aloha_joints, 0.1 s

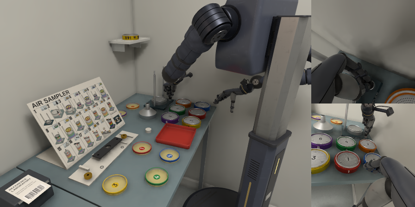R joints -59 13 -7 132 15 -25 12, 212 -142 87, 12 37 -92, 99 -2 12, 96, tips 15 -12 123, 21 106 124, 4 106 125, -13 107 122, -28 104 102. L joints 45 -4 -72 54 4 -54 64, 605 -80 51, 8 0 -100, -99 12 -8, 0, tips 15 -38 124, 23 -52 124, 6 -54 124, -10 -43 56, -22 -41 51. Torso joints 844. Camera -404 827 572, 73 -56 -40, -61 -79 -1
[0.786, -0.062, -1.261, 0.938, 0.078, -0.951, 1.119, 0.00, 0.015, -0.038, 0.124, 0.023, -0.052, 0.124, 0.006, -0.054, 0.124, -0.010, -0.043, 0.056, -0.022, -0.041, 0.051, -1.024, 0.228, -0.118, 2.308, 0.255, -0.441, 0.212, 1.00, 0.015, -0.012, 0.123, 0.021, 0.106, 0.124, 0.004, 0.106, 0.125, -0.013, 0.107, 0.122, -0.028, 0.104, 0.102, 0.844]

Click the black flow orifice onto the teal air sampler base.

[0.781, -0.082, -1.263, 0.880, 0.072, -0.914, 1.120, 0.00, 0.015, -0.055, 0.117, 0.021, -0.046, 0.122, 0.006, -0.045, 0.120, -0.010, -0.043, 0.056, -0.021, -0.041, 0.051, -1.017, 0.230, -0.117, 2.307, 0.258, -0.449, 0.215, 1.00, 0.015, -0.012, 0.123, 0.021, 0.106, 0.124, 0.004, 0.106, 0.125, -0.013, 0.107, 0.122, -0.028, 0.104, 0.102, 0.844]
